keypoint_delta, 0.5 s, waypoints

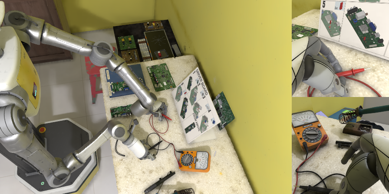R 61 1225 468, 51 82 27, 46 1 -89, 39, tips 12 10 130, 16 84 126, 7 47 80, -11 43 71. L 142 1274 693, 40 90 -20, -46 0 -89, 3, tips 18 -39 122, 18 -67 124, 7 -48 68, -11 -46 60. Base. Camera 1279, 2 84 54, 100 -3 0

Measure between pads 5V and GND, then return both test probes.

R500500500497500505502500496t500498504i500507506m500500500r500500500 L499500501495500491505500510t498510500i499495500m500501511r500502511 B500500500
